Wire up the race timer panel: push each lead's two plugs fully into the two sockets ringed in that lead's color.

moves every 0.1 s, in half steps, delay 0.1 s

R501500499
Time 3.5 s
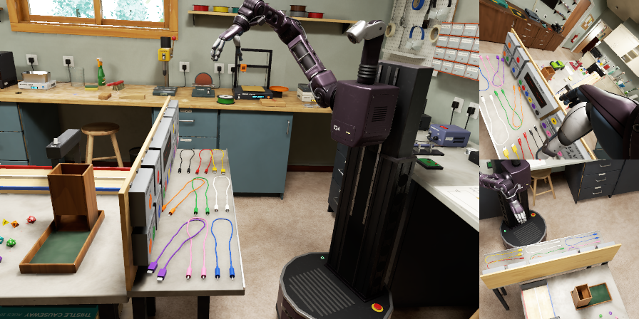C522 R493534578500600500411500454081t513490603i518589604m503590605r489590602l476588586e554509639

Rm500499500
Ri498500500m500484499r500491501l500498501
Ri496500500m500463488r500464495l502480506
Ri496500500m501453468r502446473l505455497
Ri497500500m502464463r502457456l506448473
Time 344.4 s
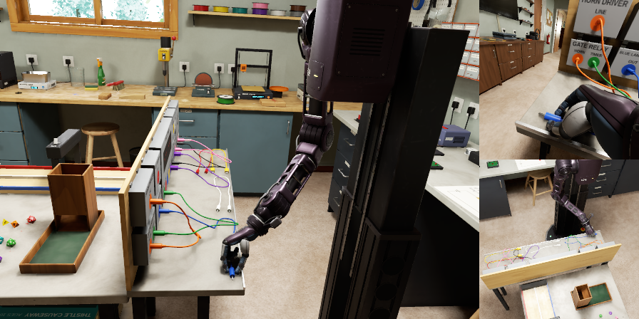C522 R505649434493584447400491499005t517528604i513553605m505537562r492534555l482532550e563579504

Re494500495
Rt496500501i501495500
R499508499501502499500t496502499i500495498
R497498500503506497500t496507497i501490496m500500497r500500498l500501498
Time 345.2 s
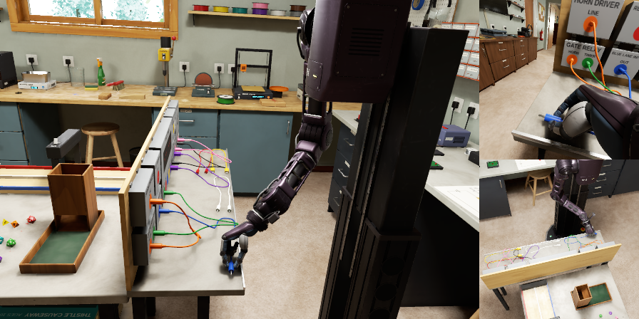C522 R504645435492585448400495509002t515528604i513549605m505537560r492534553l483533548e564579506

R493438523496534486500t501506498m500500497r500500498l500500498
R491440522495536488500t500507498i501493498m500500497r500500498l500500498
R490440523495538488500t501509497i502491497r500500498e528496495
R490440523495538488500t501510497i502489496m500500498r500500498l500501498
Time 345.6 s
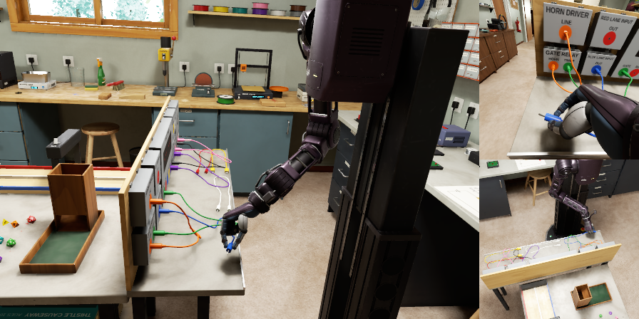C522 R503632440487584448405505531002t515529604i513550605m505537556r492534550l482533545e570577508

R490442523495536488500t501511496i502488495m500500498r500501498
R490444520495534488500t501513496i502487495m500500498
R493452517497530489500m500501498r500501499l500501499
R495466512498522493500r500501499
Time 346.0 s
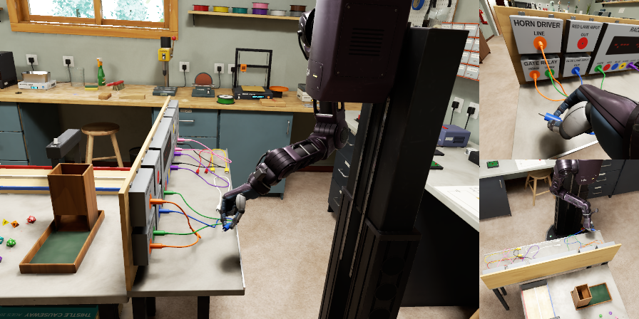C522 R501621445482584448417515553002t516529604i514549605m505537554r492535548l482534544e575577505

R498482506498514496500
R496492502t501508497i501492497
Rt500504499i500496499
Rm500499501
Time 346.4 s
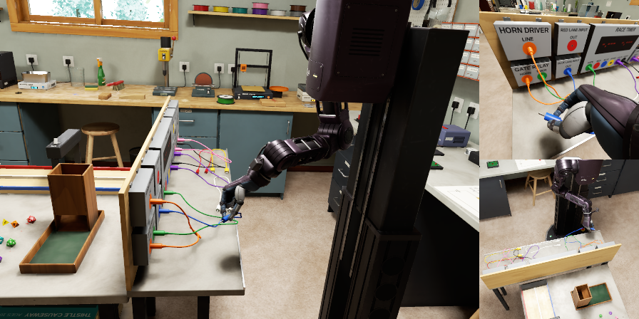C522 R500617446480584449422518560003t516529604i513549605m505538553r492535548l482535543e577576501

Rr500500501l500500501
Rt500506498i501494498m500499502
hold
hold
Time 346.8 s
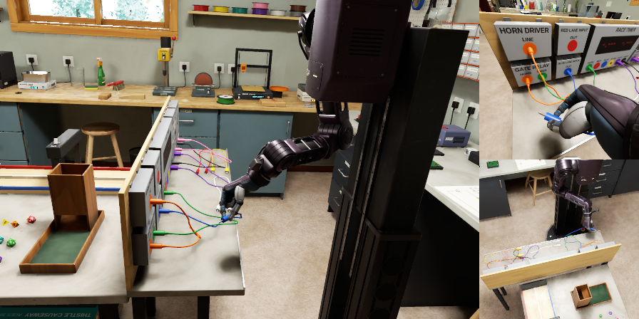C522 R500617446480584449422517560002t516529604i513550605m506537554r492535548l482535544e577576501

R497502497
hold
hold
hold
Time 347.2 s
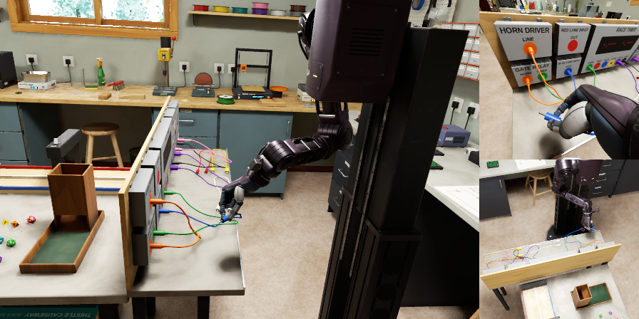C522 R500617446480584449422517560002t516529604i513550605m506537555r492535548l482535544e577576501

hold
B500495500
B500485500
B500473500
B500462500
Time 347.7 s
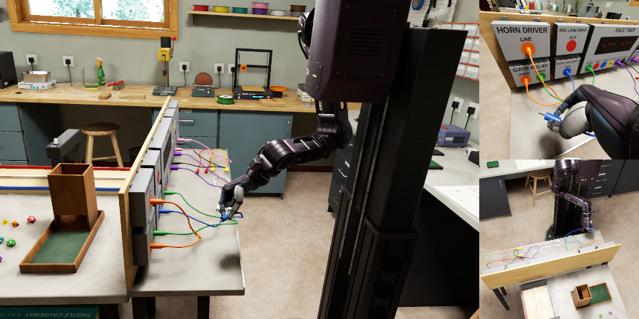C522 R500617449479584450422517560002t516529604i513550605m506537555r492535548l482535544e577576504

B500454500
B500447500
B499443500
B499441500
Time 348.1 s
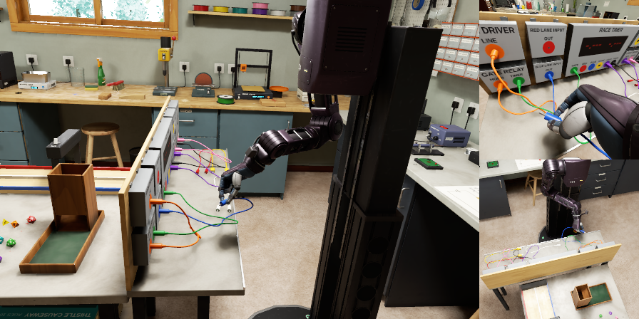C522 R498617470480584449422517560002t516529604i513550605m506537555r492535548l482535544e575576523

B500440500
B500441499
R499500499 B500444499
B500450500
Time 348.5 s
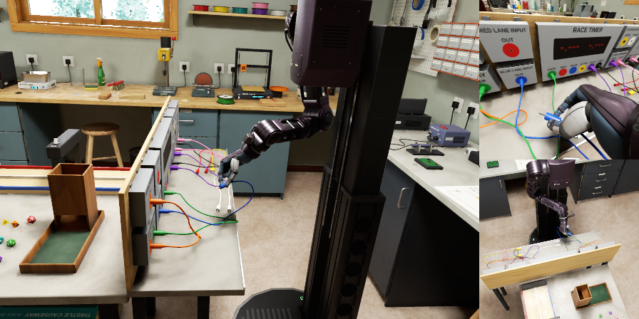C522 R496617496479584449422517560002t516529604i513550605m506537555r492535548l482535544e573576548

B500457500
B500466500
B500476500
B500488500
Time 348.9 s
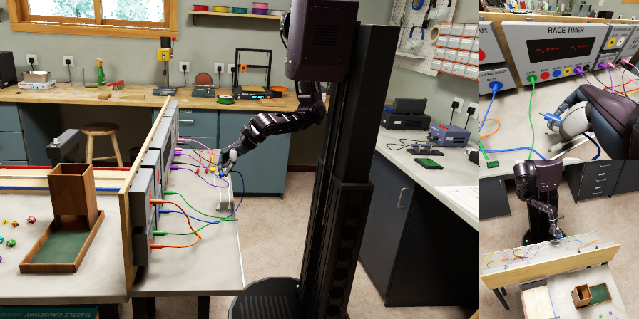C522 R495617514479584449422517560002t516529604i513550605m506537555r492535548l482535544e572576567

hold
hold
hold
hold
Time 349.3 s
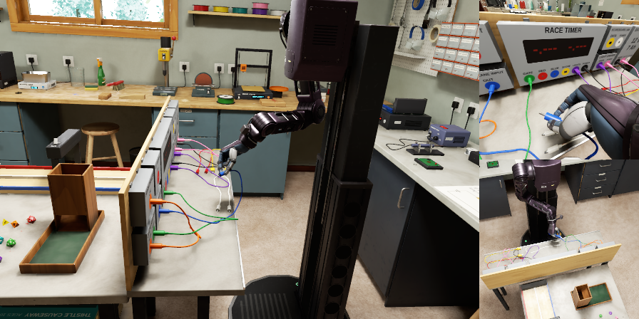C522 R495617514479584449422517560002t516529604i513550605m506537555r492535548l482535544e571576570

hold
hold
hold
hold
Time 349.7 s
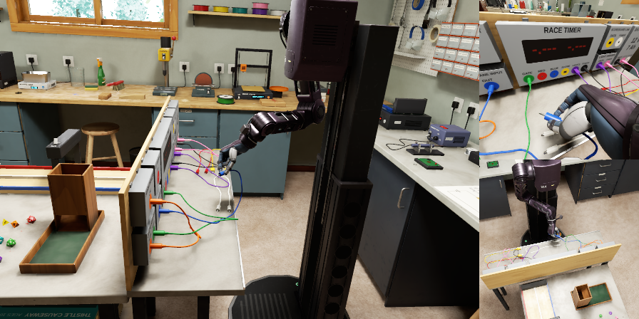C522 R495617515479584449422517560002t516529604i513550605m506537555r492535548l482535544e571576570

R494502500499504499500
R488504505496512496500
R477506511491520495500
R467508516488528492500e481506491
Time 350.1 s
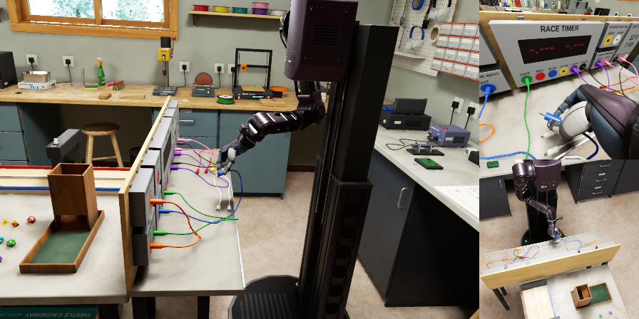C522 R493617516478583448425520564002t516529604i513550605m506537555r492535548l482535544e571576569

R463508518485532492500e469508496
R461510519485534492500e471508490
R461510519484534491500e479504479
R463510518485534490500e480504474
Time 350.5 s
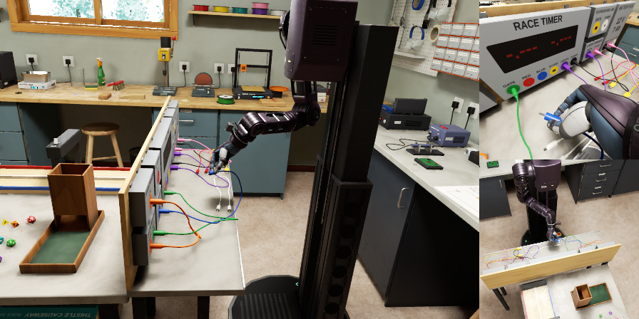C522 R486619520471579446442530576002t516529604i513550605m506537555r492535548l482535544e567578568

R463510518485534490500e472504483
R463510518487534491500e463506494
R461510519487534491500e459506501
R461512519485534492500e459506501
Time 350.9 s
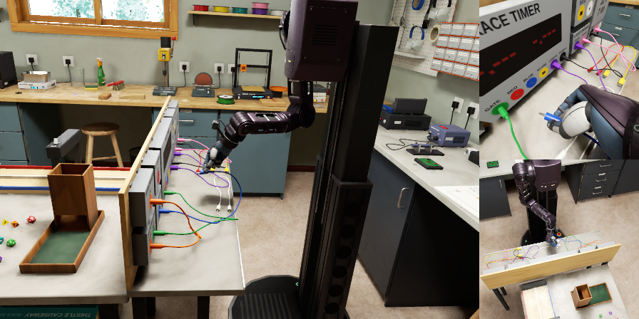C522 R478621523463575445463542583002t516529604i513550605m506537555r492535548l482535544e561578564

R457518518485534492500e458504493
R454524518488534492500e453502493
R451534516493528493500e446502498
R453542511497520497500t500507498i501493498e447500496
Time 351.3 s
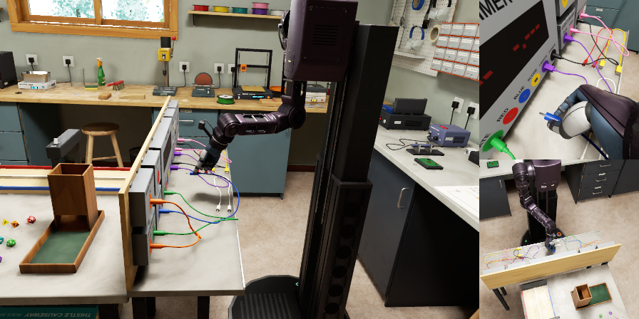C522 R469625528454572448486551585002t516529604i513550605m506537555r492535548l482535544e553579563

R454538507500512500500e448498499
R459528501503508500500t500508498i501492498m500500499e448496505
R466514499t501509497i502490497m500501499r500501499
R474506499t500505499i501493498
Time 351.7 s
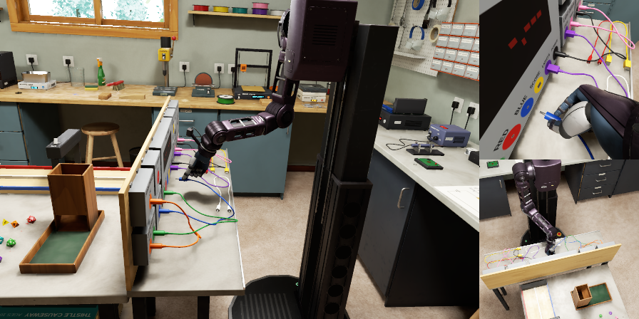C522 R460632529451573452493551586002t516530604i513550606m506537554r492535548l482535544e542579564

R486500498
R494498498m500500501r500499500
Ri501494498
hold
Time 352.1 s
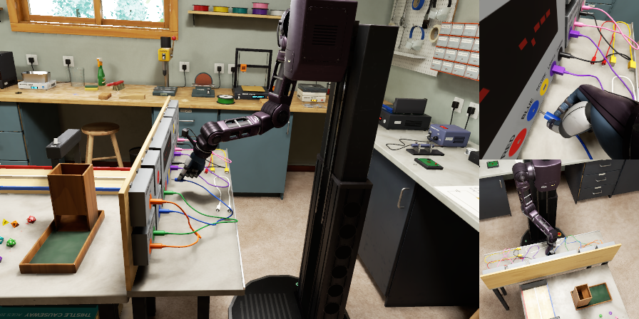C522 R457632529451573453493551586002t517529604i513550605m506538554r492536548l482535544e538579563

hold
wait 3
R503500500
hold
hold
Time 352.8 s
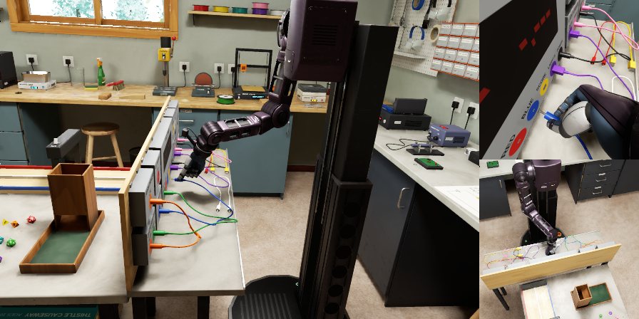C522 R457632529451573453493551586002t517529604i513550605m506538554r492535548l482535544e538579563

hold
R494500500499492499500
R492498501500486497500
R489498501500484497500
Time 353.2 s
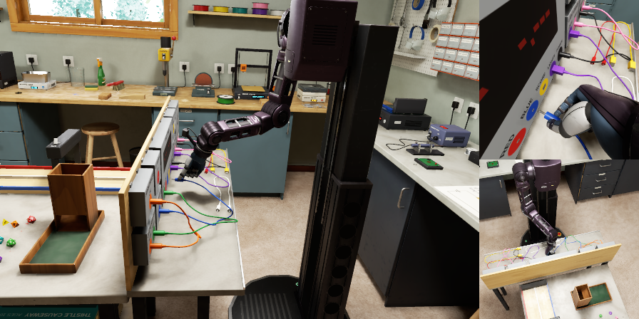C522 R457632529452573451492551585002t517529604i513550605m506538554r492535548l482535544e538579564

R489498501500484497500
hold
hold
R500500497500498500500
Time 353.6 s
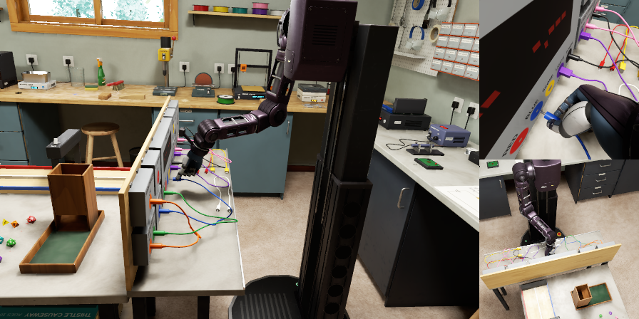C522 R455632529458574447485552584002t517529604i513550605m506538554r492535548l482535544e535578566

R496500496
R493500496t499506498r500500501
R491500498
R493500499
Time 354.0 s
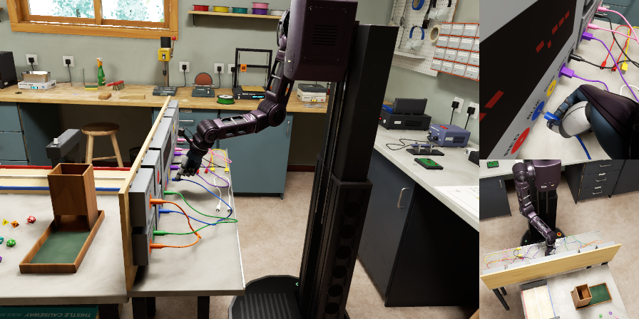C522 R455632529459574447484552584002t517529604i513550605m506538554r492535548l482535544e535578566

R493500499
hold
hold
hold
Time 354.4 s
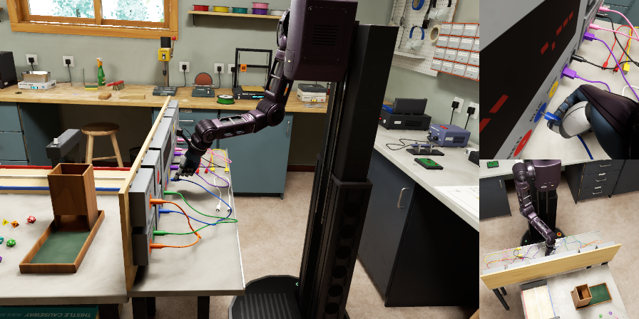C522 R453632529459574447484552584002t516529604i513550605m506538554r492535549l482535544e533578566

R493498496501502499500
R488498495
R484498494t500507498i501493498
R486500495500502500500t501508497i501492497r499500499
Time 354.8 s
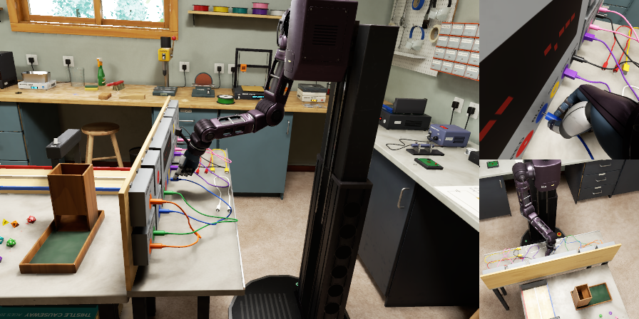C522 R453632529459574447485552584002t515529604i513550605m506538554r492535549l482535544e532578565

R488500495t502510497i501490497m500500499r499501499l500500499
Rt503511496i502489496r500501498
Rt498503499i501495498
Rt498500500i501497499r501500500
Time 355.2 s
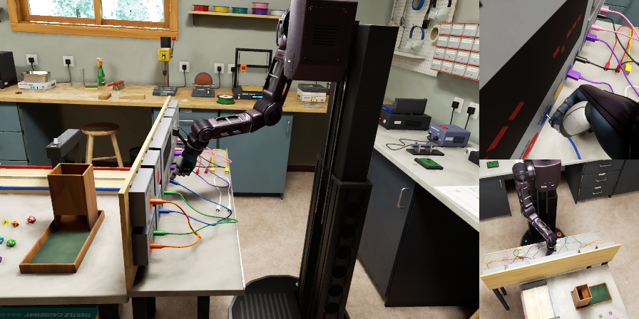C522 R451632528458574447486552584000t516534602i514545604m506538554r491536548l481535543e531577564

Rm500500501r500499501l501500501
hold
hold
Rt499500500i500499499r500500501l500500501
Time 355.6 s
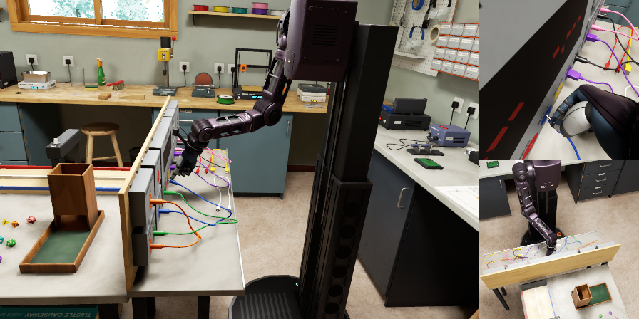C522 R451632529458574447486552584000t515534603i514545604m506538554r492535548l482535544e531577564

R500500497t498495501i499504501m500500502r500499502l500500502
Rt498490502i498509502m500499506r500499505l501498504
Rt498489502i498511502m500499504r500500504l500499503
Ri499509501r500500503
R500500500i500504500m500500502r500500502l500500501
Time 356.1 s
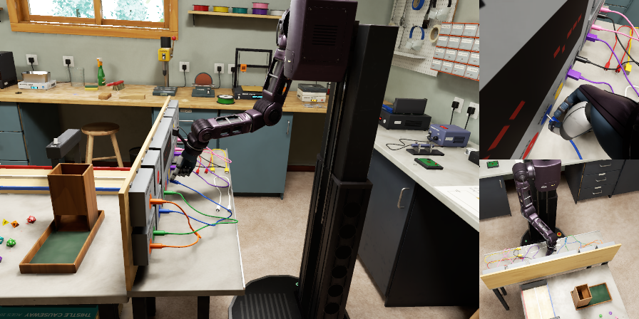C522 R451632528458574447486552584006t513526604i513552605m506537559r492534552l482533547e531577564

Rl500500501
Rr500500502l500500501
Rm499500502l500500501
Rl500500501
